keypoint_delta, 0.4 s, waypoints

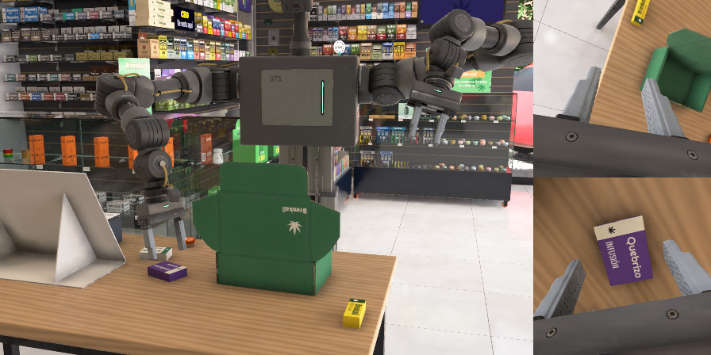R -245 428 1345, 15 98 -13, -63 0 -77, 82. L 357 152 1303, -31 85 -43, -95 -27 17, 45. Base. Camera 494, 0 18 98, 100 1 0

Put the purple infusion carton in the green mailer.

R495547504501500500501500500 L498499501501501499501501499 B500500500
